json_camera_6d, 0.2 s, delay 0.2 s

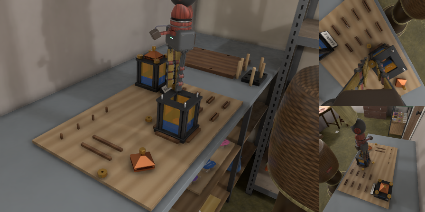R 53 -74 913, -5 86 50, 43 47 -77, 23. Camera 546, 5 -86 -50
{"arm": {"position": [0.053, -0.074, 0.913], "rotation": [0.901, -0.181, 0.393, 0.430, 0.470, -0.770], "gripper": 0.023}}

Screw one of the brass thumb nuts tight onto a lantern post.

{"arm": {"position": [0.053, -0.074, 0.912], "rotation": [0.997, 0.069, -0.035, -0.065, 0.499, -0.864], "gripper": 0.033}}
